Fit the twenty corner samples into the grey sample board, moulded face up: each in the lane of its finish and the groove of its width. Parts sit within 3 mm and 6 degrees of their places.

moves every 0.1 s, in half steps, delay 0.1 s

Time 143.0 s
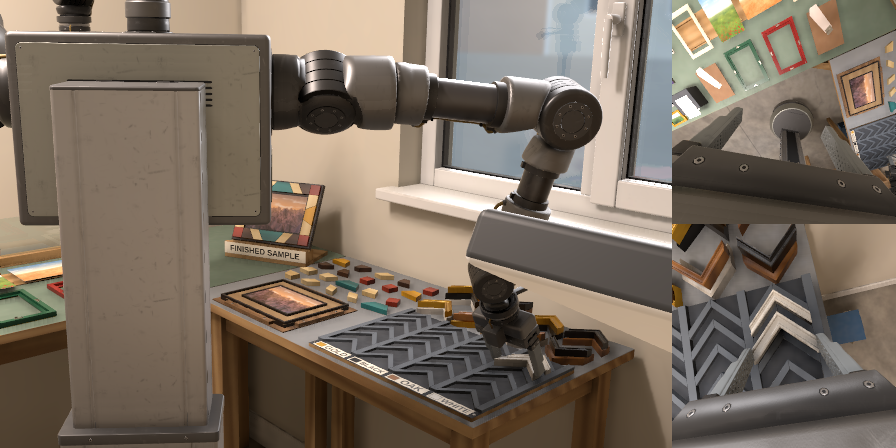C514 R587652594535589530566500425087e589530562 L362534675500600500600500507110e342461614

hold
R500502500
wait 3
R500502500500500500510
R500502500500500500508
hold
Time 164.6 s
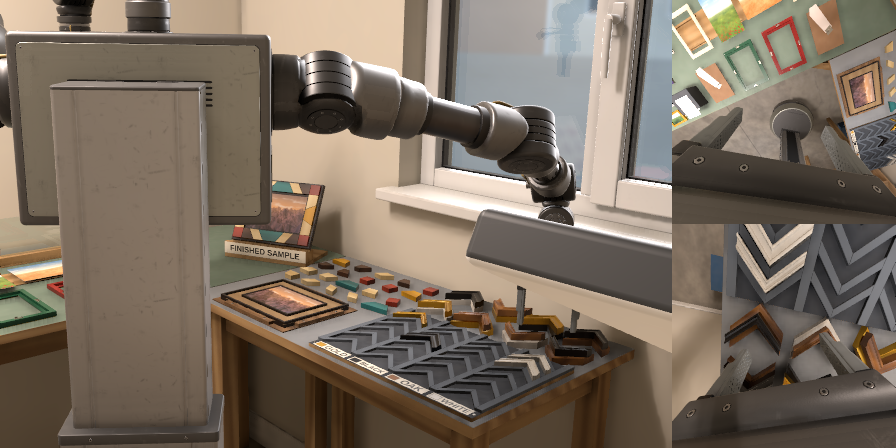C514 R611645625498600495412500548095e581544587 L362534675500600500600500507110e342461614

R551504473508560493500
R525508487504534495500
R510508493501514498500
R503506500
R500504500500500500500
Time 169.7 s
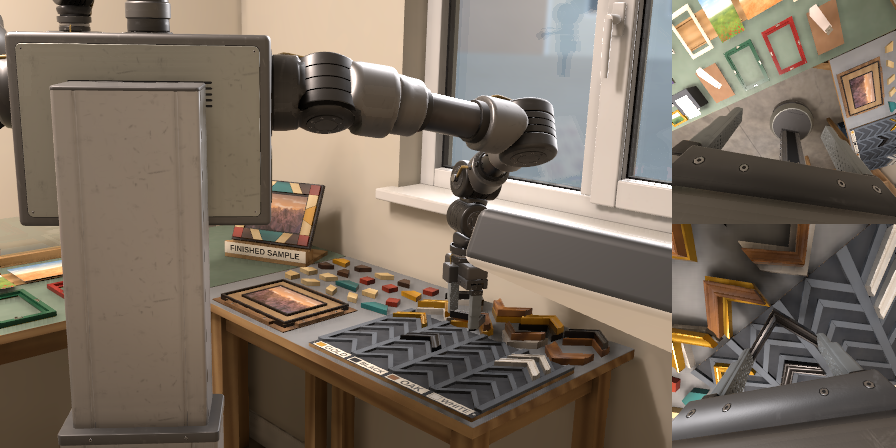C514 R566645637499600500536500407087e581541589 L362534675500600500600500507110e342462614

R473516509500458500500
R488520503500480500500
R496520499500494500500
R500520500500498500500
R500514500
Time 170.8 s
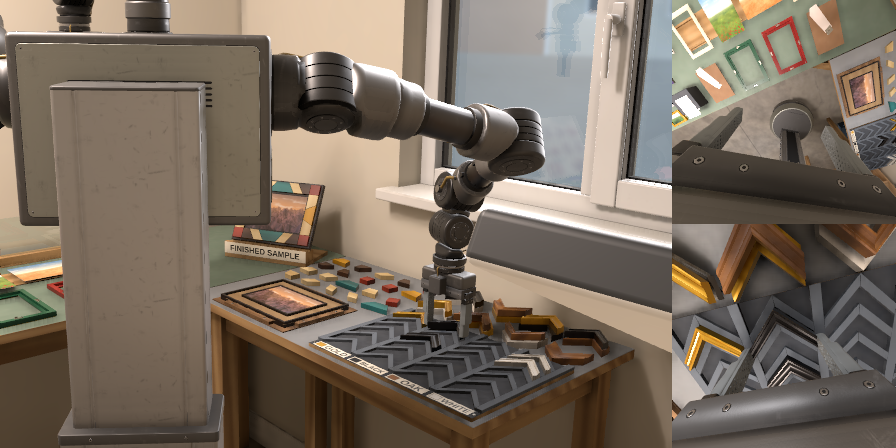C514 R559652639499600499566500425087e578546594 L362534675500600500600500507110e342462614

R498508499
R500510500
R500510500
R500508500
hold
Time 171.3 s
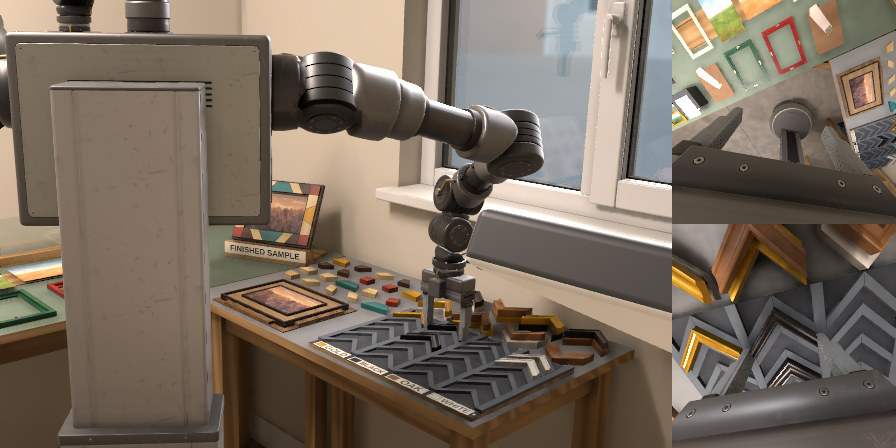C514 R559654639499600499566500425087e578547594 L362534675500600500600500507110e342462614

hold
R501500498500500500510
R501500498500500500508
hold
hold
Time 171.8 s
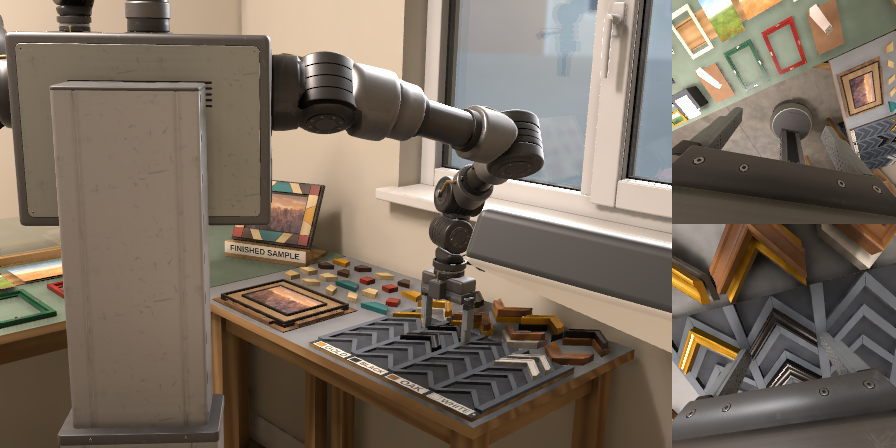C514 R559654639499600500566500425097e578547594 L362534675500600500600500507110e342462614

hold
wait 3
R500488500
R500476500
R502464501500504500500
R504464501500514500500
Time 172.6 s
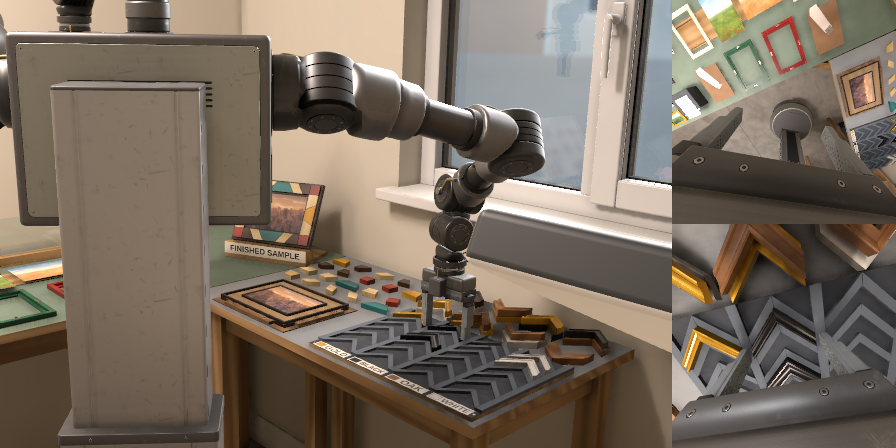C514 R559652639499600500566500425095e578546593 L362534675500600500600500507110e342462614

R517468501500536500500
R527476501500560500500
R542484502500584500500
R546492502500598500500e505490494
R552496502500608500500
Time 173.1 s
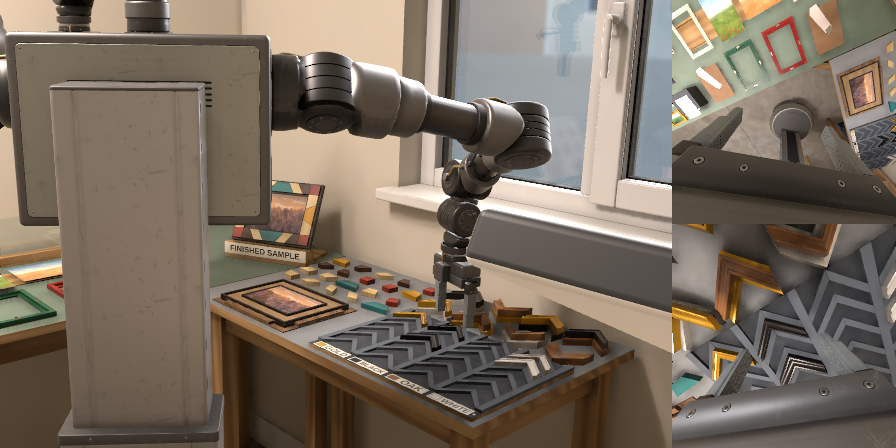C514 R564645639499600500534500406095e580543590 L362534675500600500600500507110e342462614

R553498503500610500500
R552500502500610500500
R553500503500610500500
R552500502500610500500
R553500503500612500500
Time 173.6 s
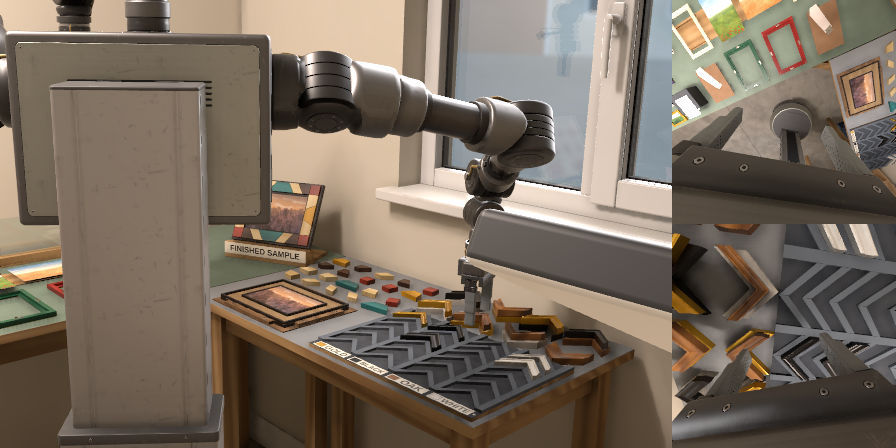C514 R577645640499600500445500417095e581542588 L362534675500600500600500507110e342461614

R552500502500610500500
R553500503500610500500
R552500502500610500500
R552500502500610500500
R552500502498606499500
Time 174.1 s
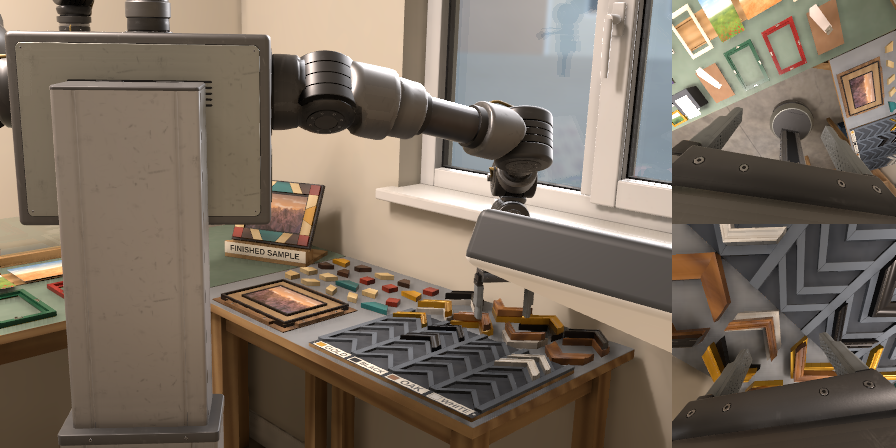C514 R590645641499600501400499497095e580544589 L362534675500600500600500507110e342461614

R548500504498600499500e489508517
R538502504501582498500
R527504501501558498500
R514506501500532500500
R506508499500514500500
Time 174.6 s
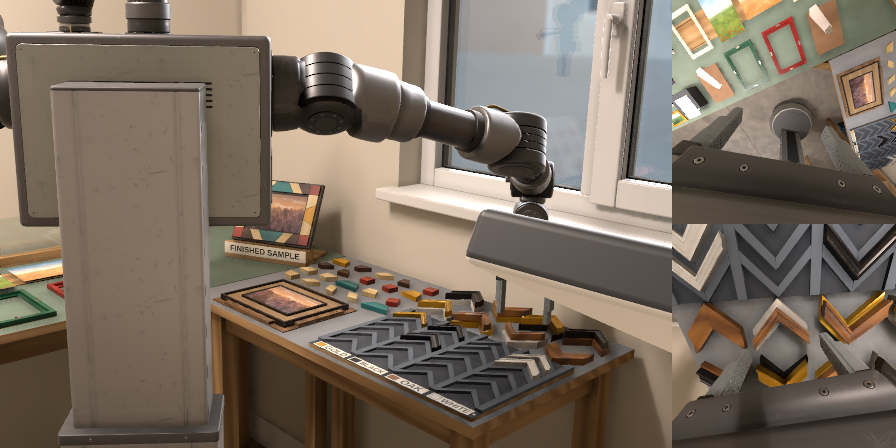C514 R601645641500600501425500567095e579547592 L362534675500600500600500507110e342462614

R502506501
R501504498
hold
hold
hold
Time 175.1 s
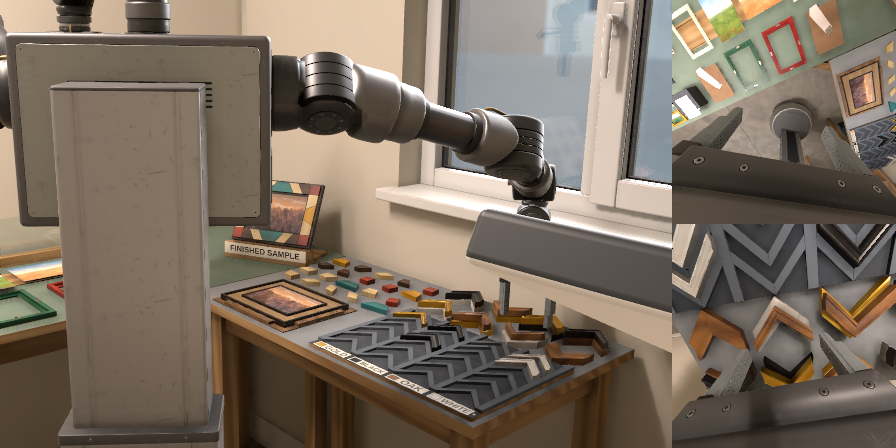C514 R601647641500600500430500571095e578548593 L362534675500600500600500507110e342462614

R500512500
R500526500
R500530500
R500524500
R500512500
hold
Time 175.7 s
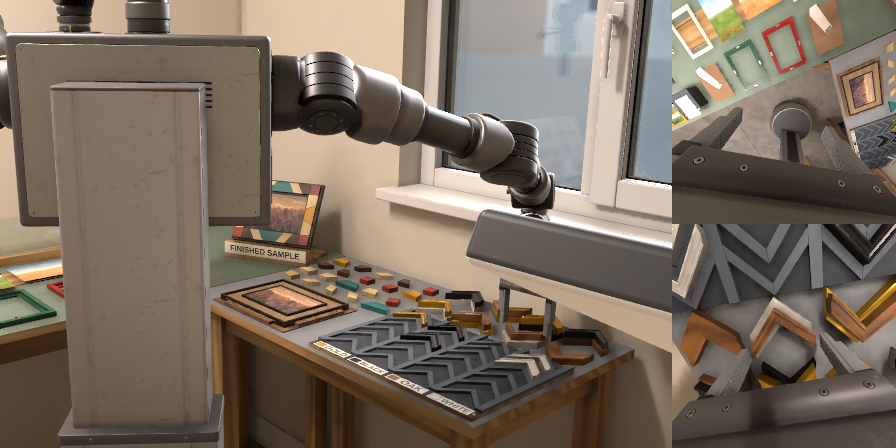C514 R602652641500600500430500571095e576551594 L362534675500600500600500507110e342462614

hold
hold
hold
R500500500500500500460
R500500500500500500460
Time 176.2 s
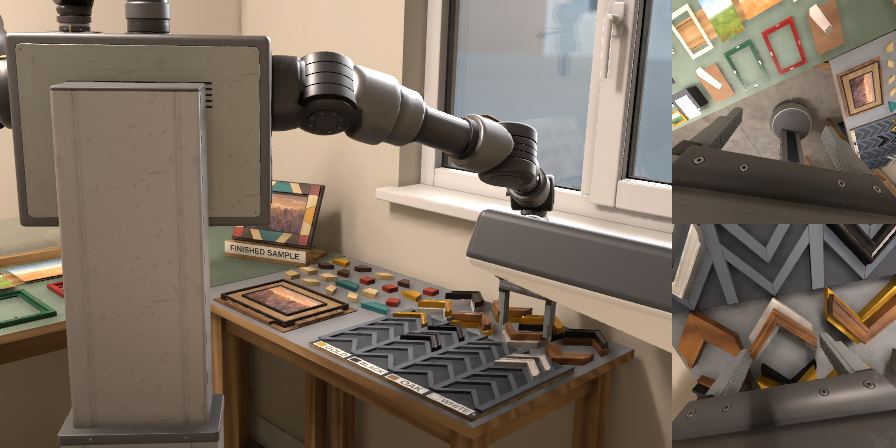C514 R601652641500600501430500571095e576552595 L362534675500600500600500507110e342462614

R500500500500500500460
R498500499500500500490
R498500499500500500490
R500500500500500500490
hold
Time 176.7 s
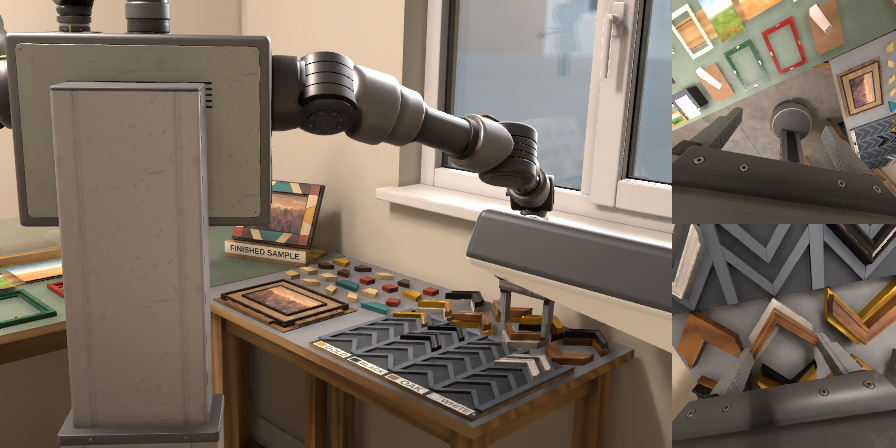C514 R601652641500600500430500571087e576552595 L362534675500600500600500507110e342462614

hold
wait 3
R498492499
R498484499500496500500
R495478496500482500500
R490478493500464500500
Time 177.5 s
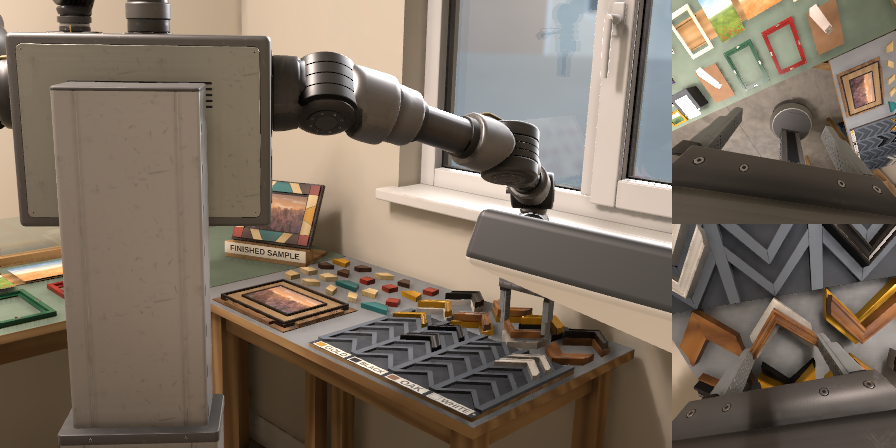C514 R601650641500600500428500570087e576551594 L362534675500600500600500507110e342462614

R482480484500438500500
R474486478500416500500
R471492473500398500500
R466498472499390502500
R467500470499386502500
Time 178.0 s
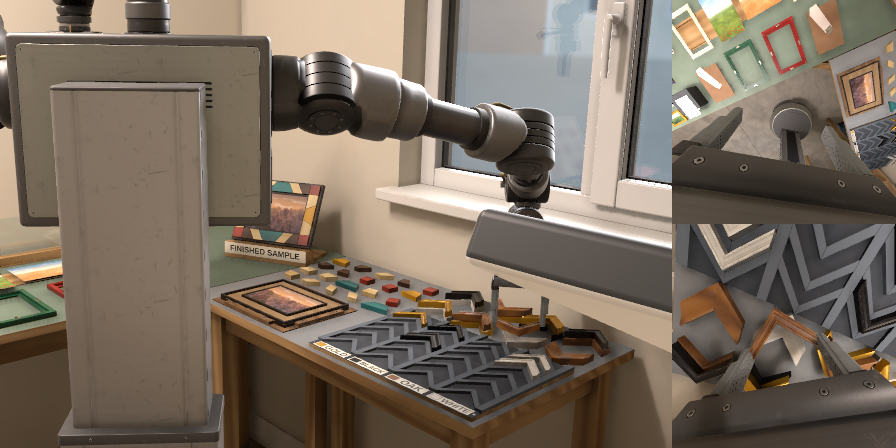C514 R596647636500600501401500512087e581545587 L362534675500600500600500507110e342462614

R466500472500384500500
R468500473500386500500
R466500472500386500500
R466500472499386502500e507478488
R469498471500386500500
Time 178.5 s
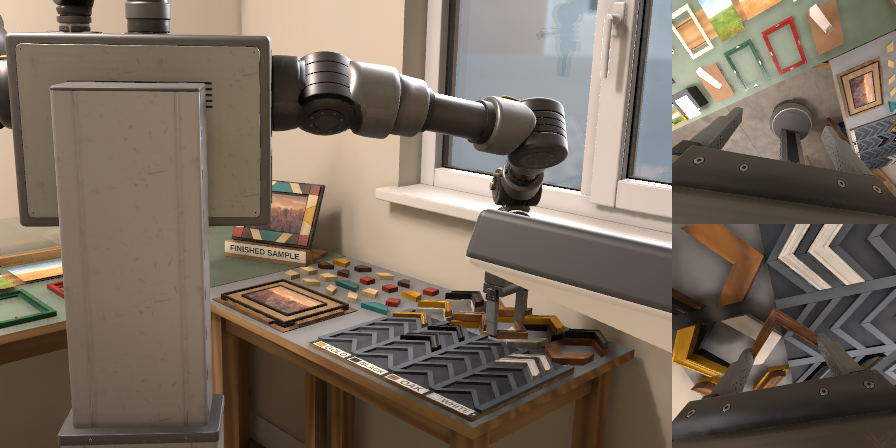C514 R588647629500600500434500425087e584541581 L362534675500600500600500507110e342462614

R467498474500386500500
R466500472500386500500
R469500471499388502500
R469502471499392502500
R473504477500408500500
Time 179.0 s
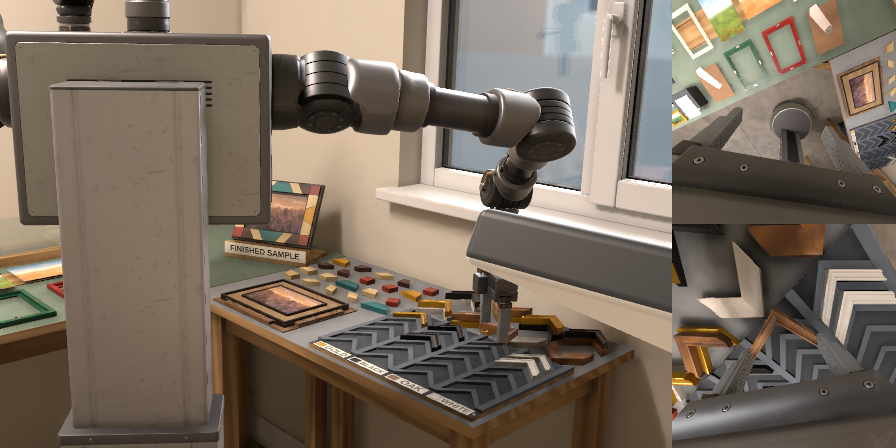C514 R580647622499600499525500403087e586537578 L362534675500600500600500507110e342461614

R479506481500426500500
R486510489500454500500
R494514495500476500500
R498516499500492500500
R500514500
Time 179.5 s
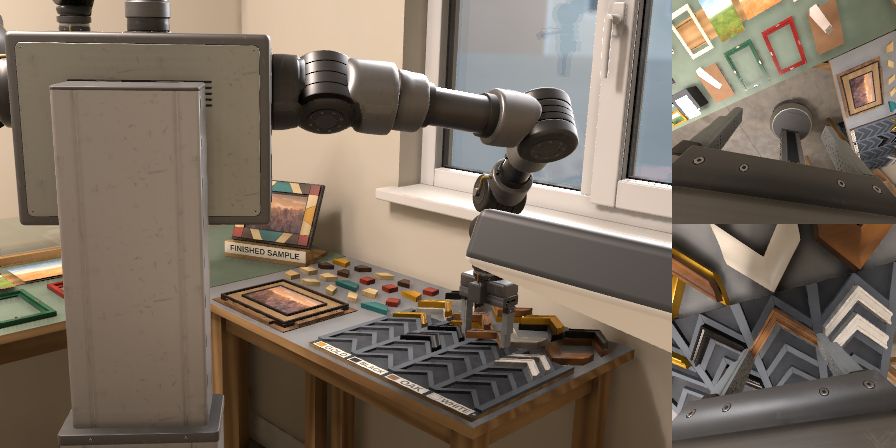C514 R576649619500600499566500424087e586537576 L362534675500600500600500507110e342461614

R500510500
R498506499
hold
hold
R500500500
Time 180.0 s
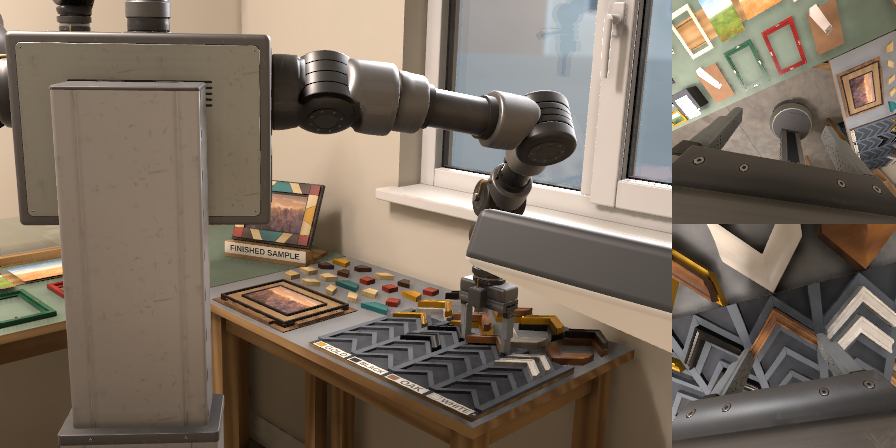C514 R576652619500600499566500425087e585538577 L362534675500600500600500507110e342461614

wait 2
R500502500500498500500
R498504499
R498508499
R498510499
R500510500
R500508500
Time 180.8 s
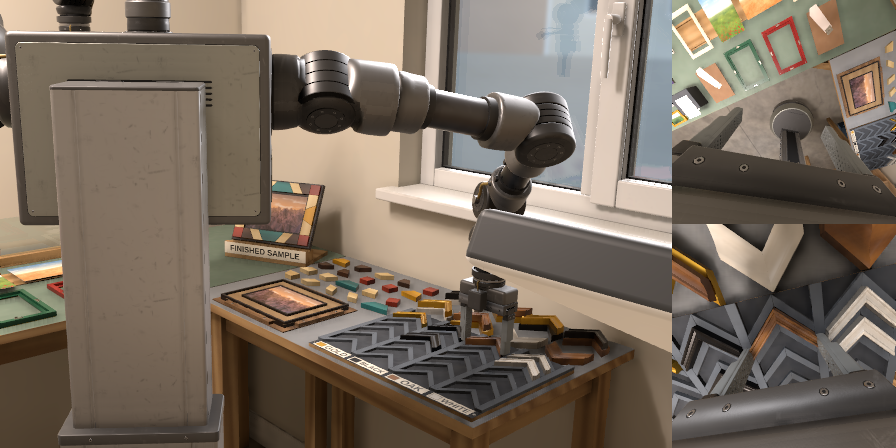C514 R576653619500600499566500425087e585539578 L362534675500600500600500507110e342461614

hold
hold
R500502500500500500510
R500502500500500500508
hold
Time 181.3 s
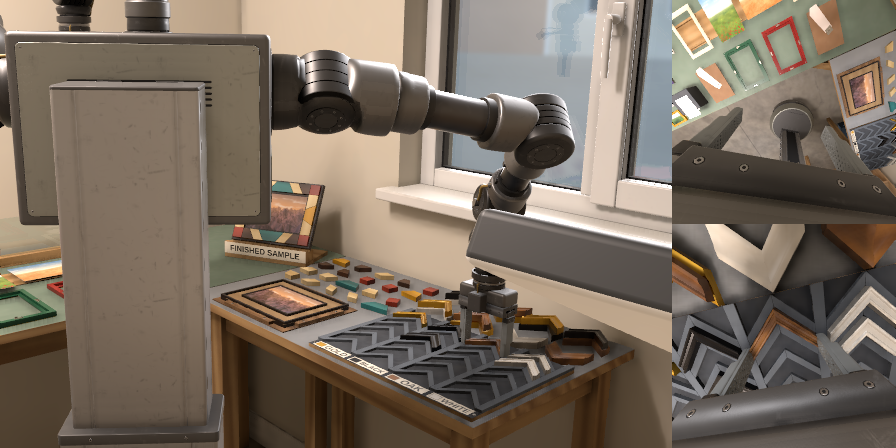C514 R576654619499600500566500425087e585539578 L362534675500600500600500507110e342461614

hold
hold
hold
R500486500
R500474500
R501464506
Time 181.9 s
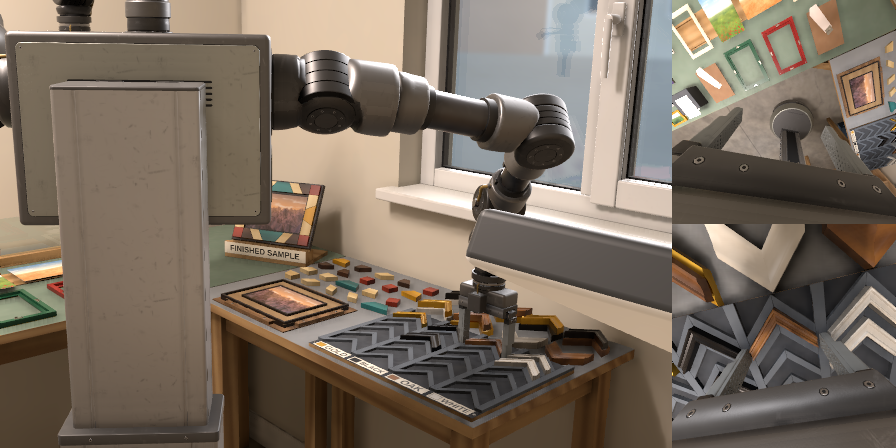C514 R576654619499600499566500425095e585539578 L362534675500600500600500507110e342461614

R497464513
R499468537500502500500
R498476562
R498486589500504500500
R497492603500506500500
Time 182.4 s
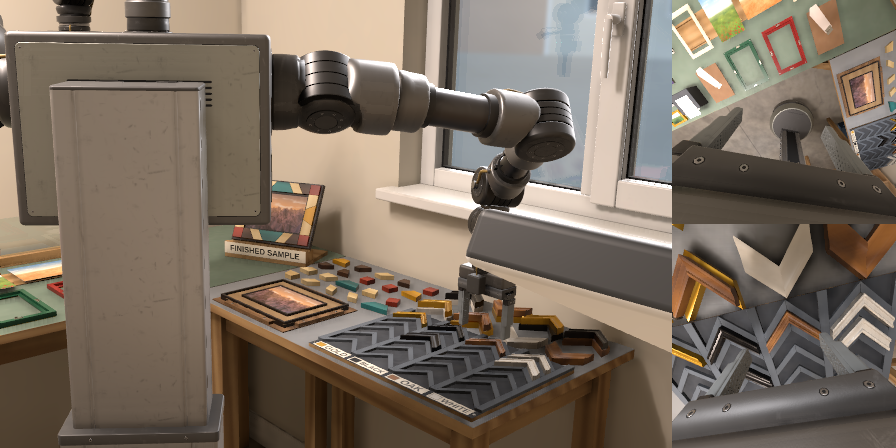C514 R576646625499600500566500424095e585537579 L362534675500600500600500507110e342461614

R499498607e463528585
R498500604500504500500
R500502583500504497500
R498504559
R499506532501502498500
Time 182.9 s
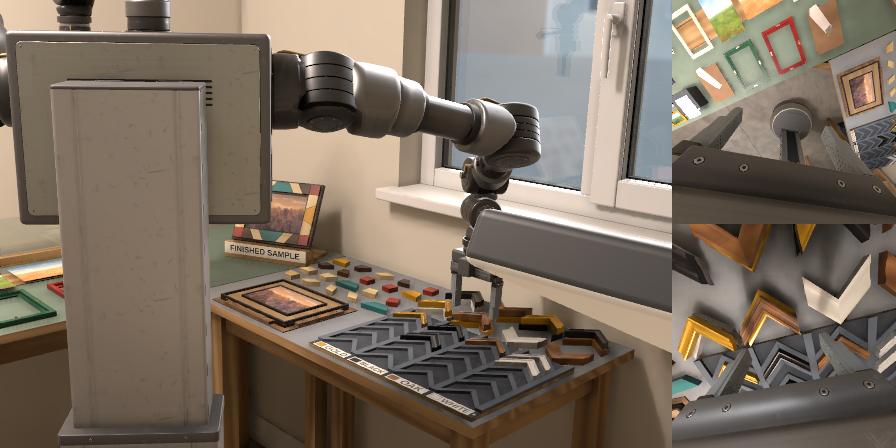C514 R575645650499600499562500422095e576544598 L362534675500600500600500507110e342461615

R500508513
R502508501
hold
hold
hold
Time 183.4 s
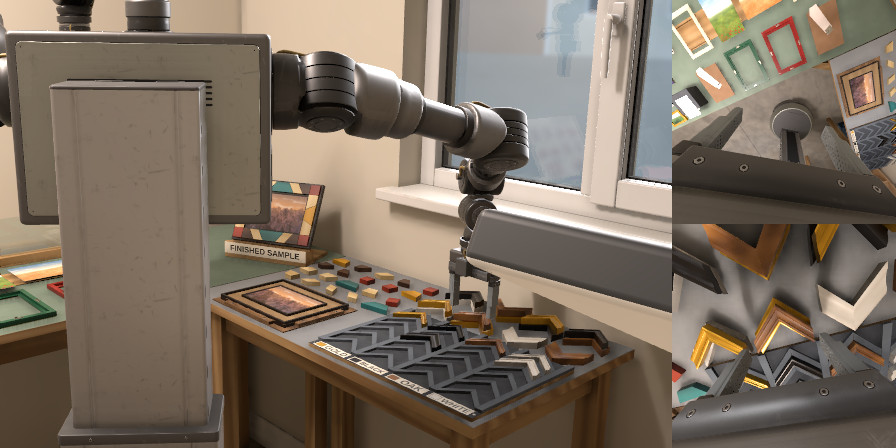C514 R575647654500600500562500421095e573546602 L362534675500600500600500507110e342461615

R500514500
R500526500
R498530499
R501522498
R500514500
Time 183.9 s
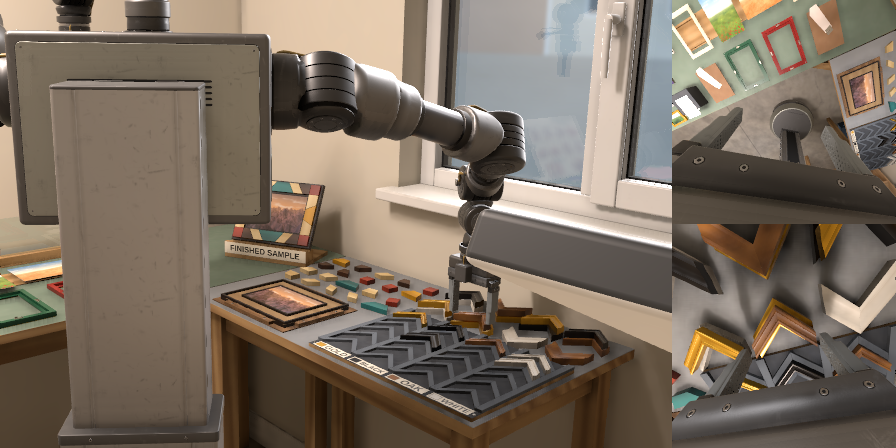C514 R575650654500600500562500421095e572548603 L362534675500600500600500507110e342461615

hold
hold
hold
R500500500500500500460
R500500500500500500460
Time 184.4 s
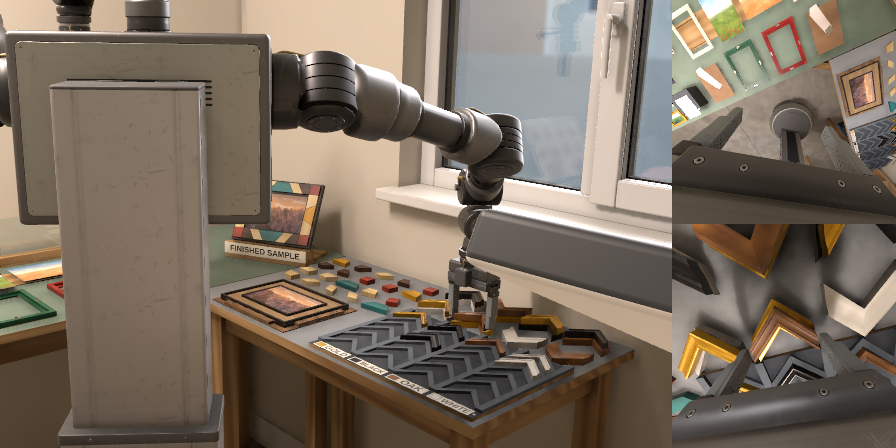C514 R575652654500600500562500421095e571549603 L362534675500600500600500507110e342461615

R498500499500500500460
R498498499500500500490
R500498500500500500490
R500500500500500500490
R500500500
hold
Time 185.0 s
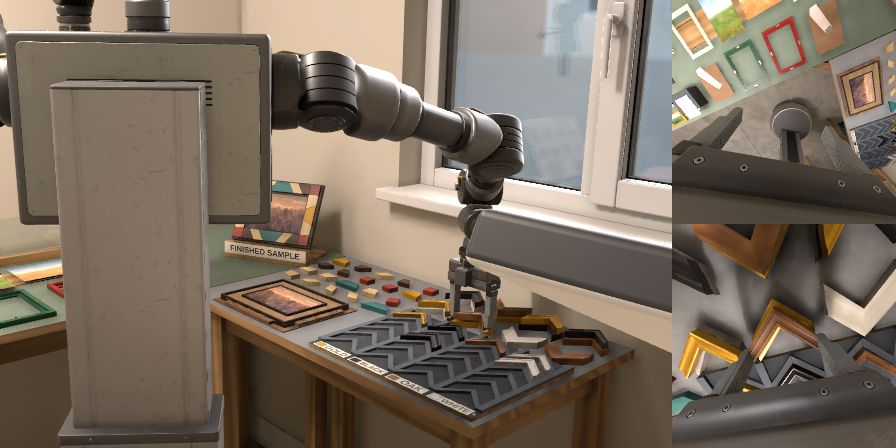C514 R575652654500600500562500421087e572549603 L362534675500600500600500507110e342461615

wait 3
R501492498
R499484494
R498478483
R493478467
R491482440500498500500
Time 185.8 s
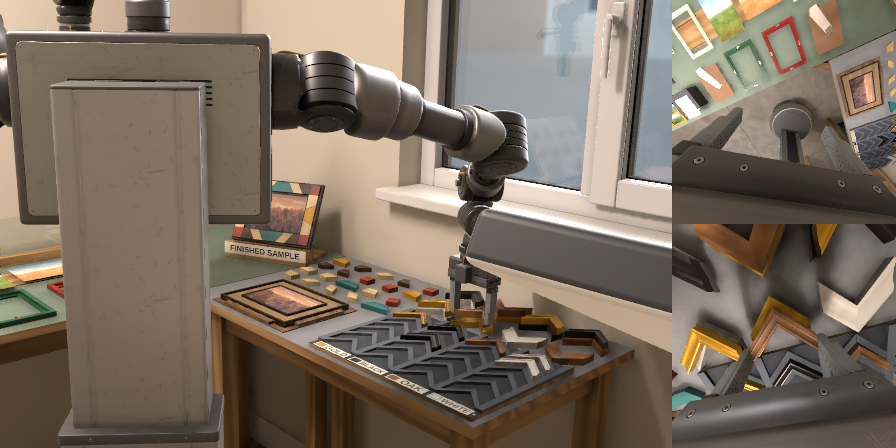C514 R575649652500600500562500421087e573548602 L362534675500600500600500507110e342461615

R488486417499496502500
R484492402499496502500
R483498397499496502500
R481500393500496500500
R483500397499496502500
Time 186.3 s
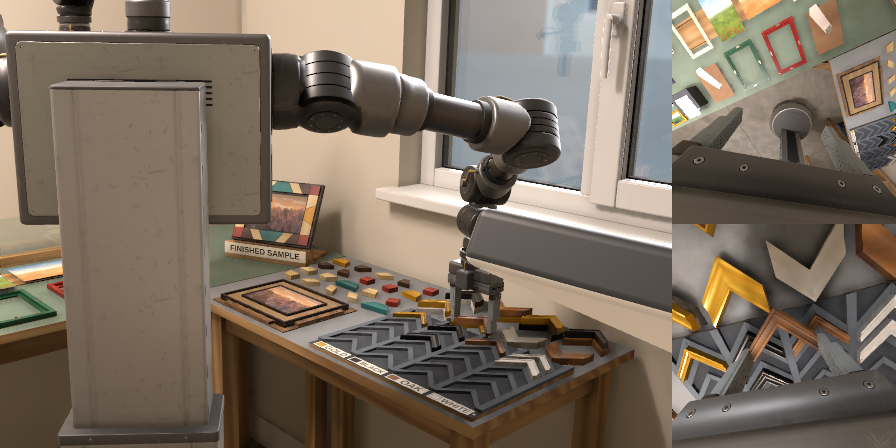C514 R572647631500600499564499423087e582541586 L362534675500600500600500507110e342461615

R487502412499496502500
R489508432
R493512457
R496516479
R499514494
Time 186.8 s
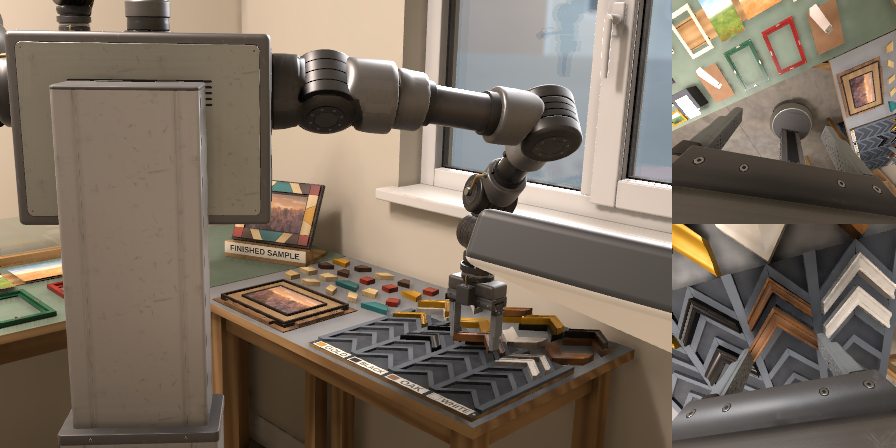C514 R569649613499600499566500425087e587535574 L362534675500600500600500507110e342461615

R500514500
R500510500
R500508500
hold
hold
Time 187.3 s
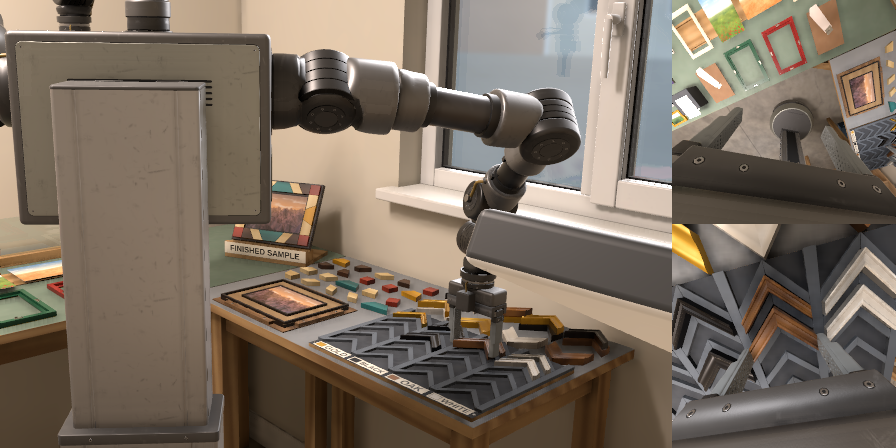C514 R569652613499600499566500425087e586537575 L362534675500600500600500507110e342461615

hold
R500500500500498500500
R500502500
R500508500
R498510499
R498510499
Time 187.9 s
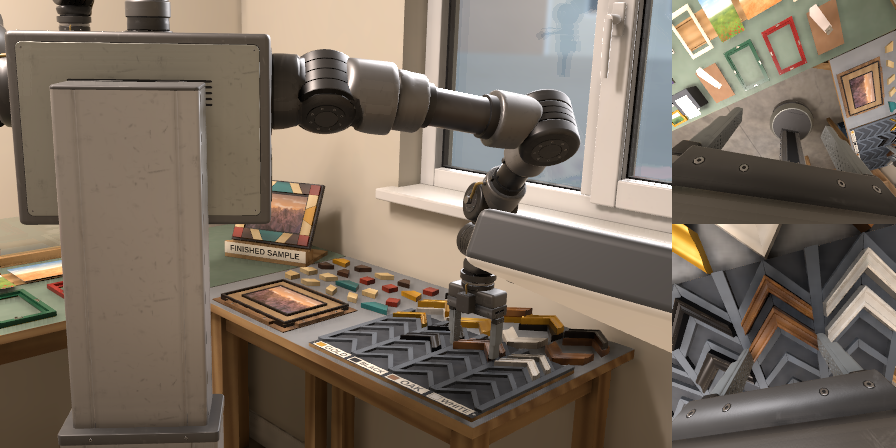C514 R569653613499600499566500425087e586537575 L362534675500600500600500507110e342461615

R500508500
hold
hold
hold
R500500500500500500510
R500500500500500500508
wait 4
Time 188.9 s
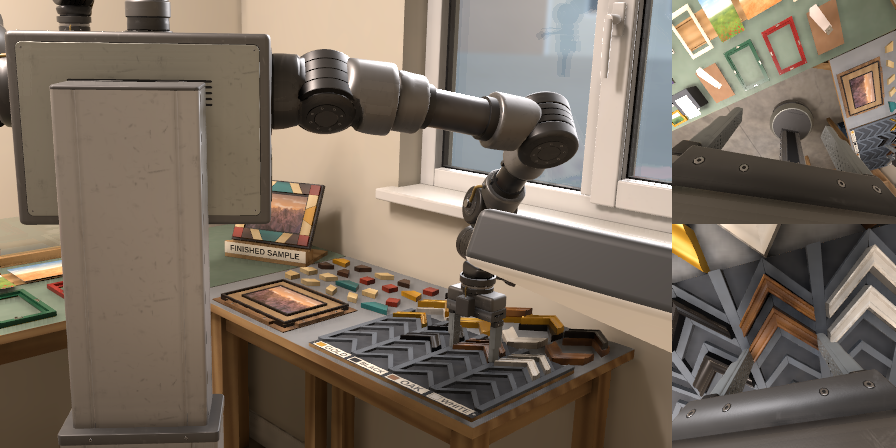C514 R569654613499600499566500425087e586538576 L362534675500600500600500507110e342461615

hold
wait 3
R500488500
R500474500
R499464504
R496464515
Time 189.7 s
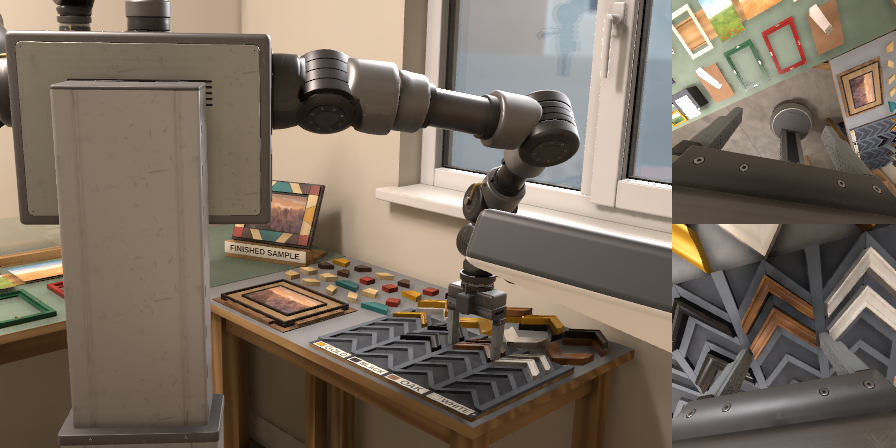C514 R569652613499600499566500425095e586537575 L362534675500600500600500507110e342461615

R492468540
R487476566500502500500
R480486595500504500500
R478494611500504500500e472534577
R477498619500504500500e463534588
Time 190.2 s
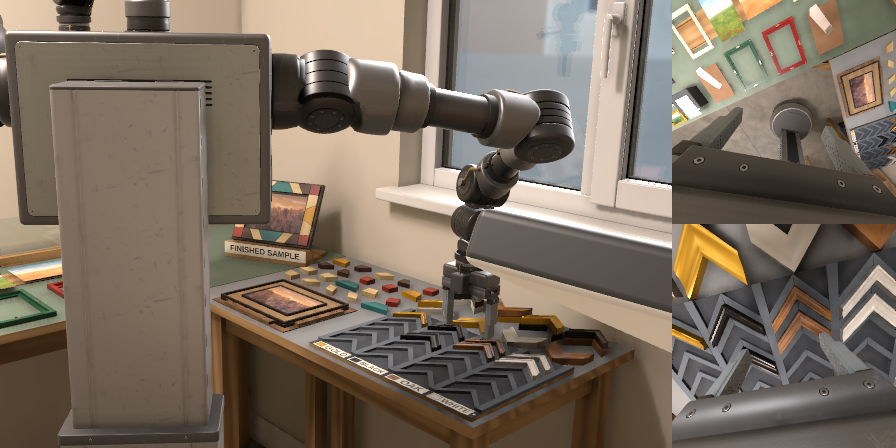C514 R567645625499600499565500424095e585538580 L362534675500600500600500507110e342461615

R478498621501504498500e456532594
R476498620501504498500
R476500620501504498500
R479500617500504500500
R480502608
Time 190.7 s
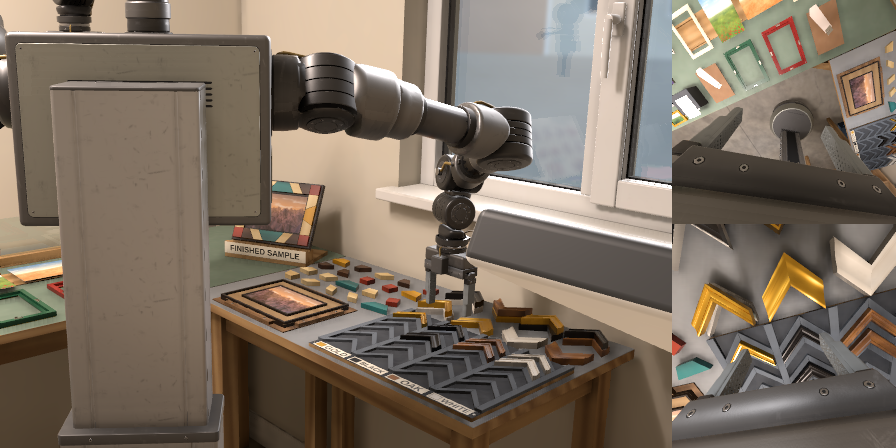C514 R561645655499600500563500422095e573546603 L362534675500600500600500507110e342462614

R484502591501502498500
R489504564501502498500
R494506534
R497508513
R502508501
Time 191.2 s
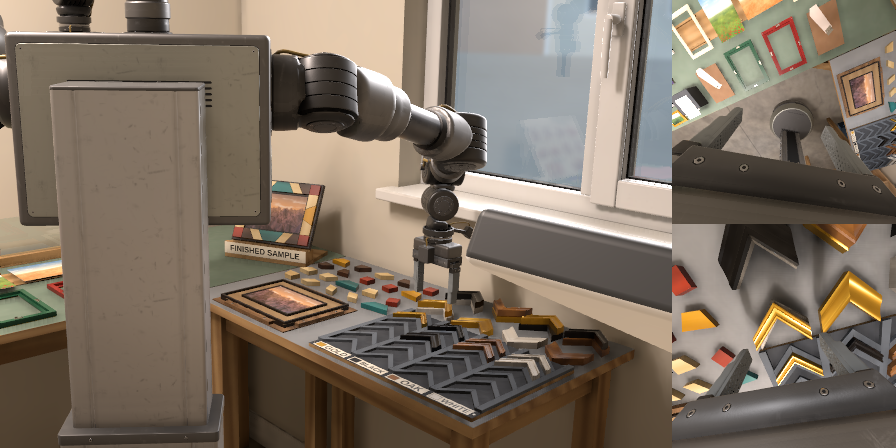C514 R557646674499600499561500421095e558550620 L362535675500600500600500507110e342462614

hold
hold
hold
R500514500
R501526498500502500500
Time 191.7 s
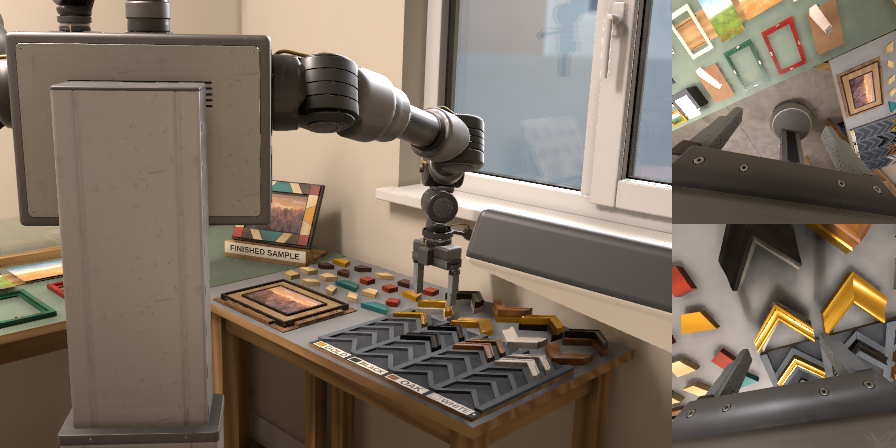C514 R558647674499600500561500421095e557550620 L362534675500600500600500507110e342462614

R501530498
R500524500
R499514502
hold
hold
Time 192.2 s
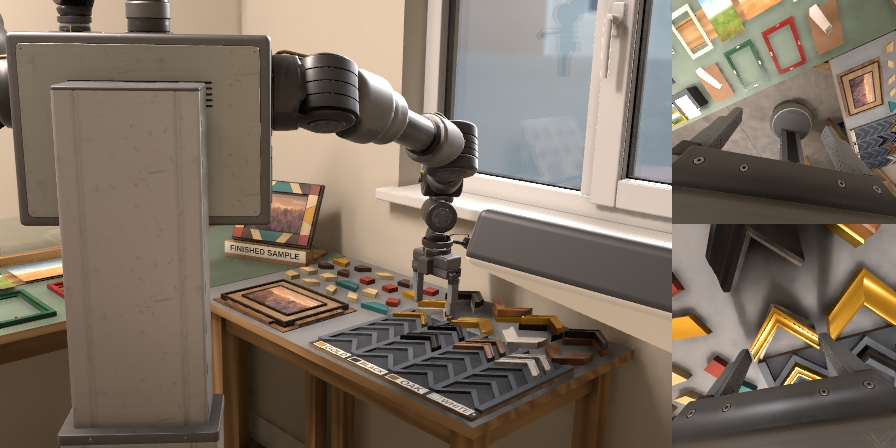C514 R558652675499600500561500420095e555554621 L362534675500600500600500507110e342462614

hold
hold
R501500498500500500460
R500500500500500500460
R500500500500500500460
R500500500500500500460
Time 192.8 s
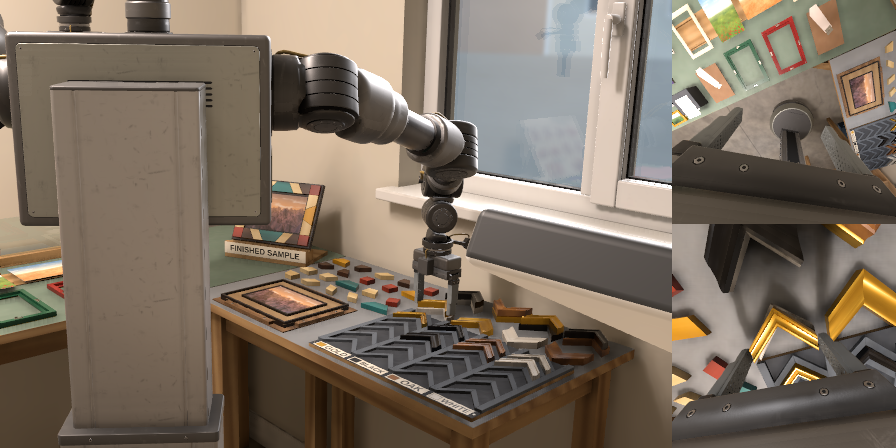C514 R558652674499600500561500420088e555554621 L362534675500600500600500507110e342462614

R500498500500500500490
R498498499500500500490
R500500500500500500490
hold
R500500500
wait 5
R498492499
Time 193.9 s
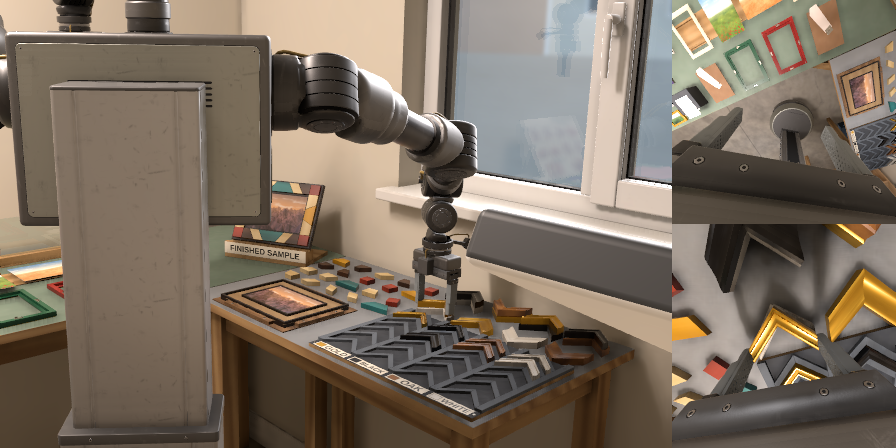C514 R558652674499600500561500420087e555554621 L362534675500600500600500507110e342462614

R497484498
R489476489
R475478476500498500500
R456482456500496500500
R438488440499494502500
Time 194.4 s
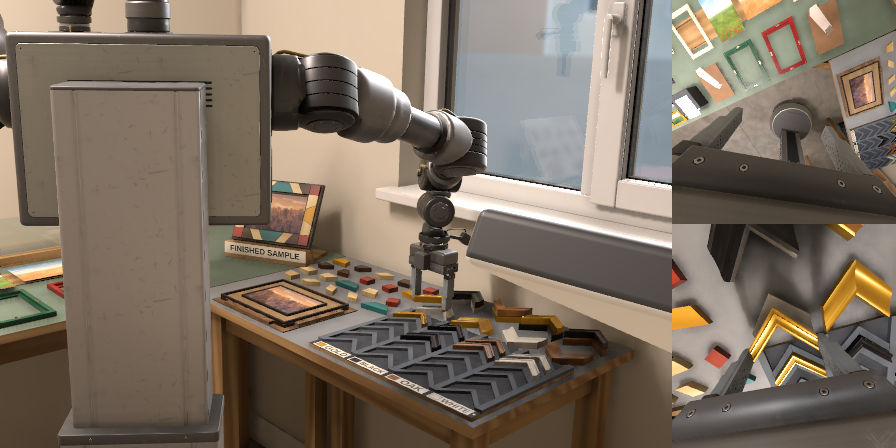C514 R555648671500600500561500421087e559552619 L362534675500600500600500507110e342462614

R428494430499494502500
R426498429499492502500
R436504436
R448508450499496502500e509504484
R466512469e502504494
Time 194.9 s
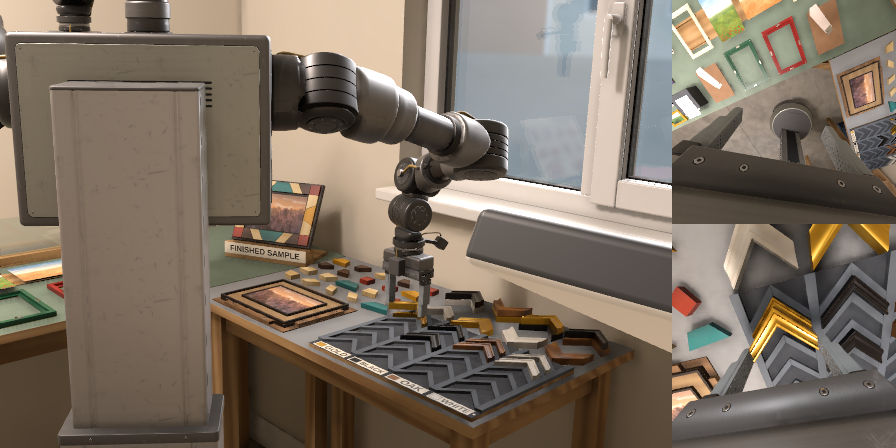C514 R538648655500600500565500424087e566552609 L362534675500600500600500507110e342462614

R482514484e497504500
R494516495500498500500
R498514499
R500510500
R500506500
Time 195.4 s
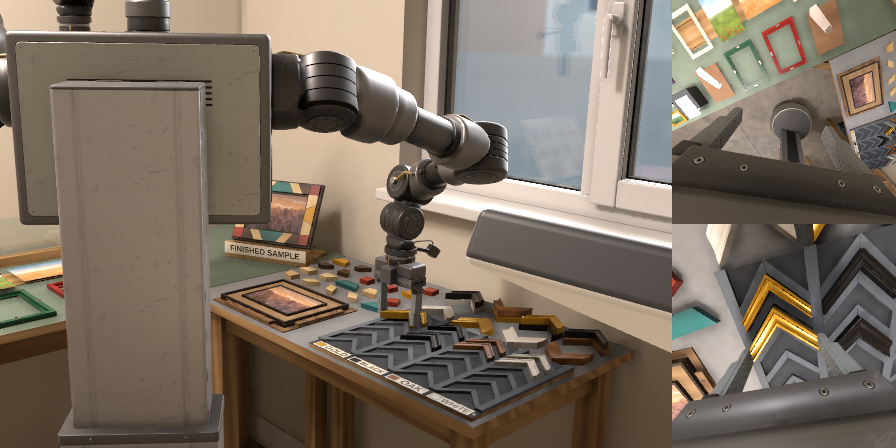C514 R535651652499600499566500425087e566553609 L362534675500600500600500507110e342461615

hold
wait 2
R502502501
R502504501500502500500
R500508500
R500510500
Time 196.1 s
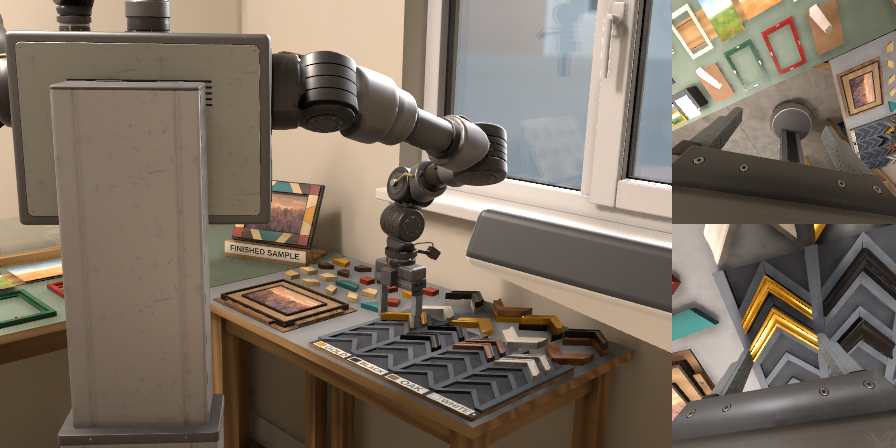C514 R535652652499600499566500425087e566554609 L362534675500600500600500507110e342461615

R500510500
R500508500
hold
hold
hold
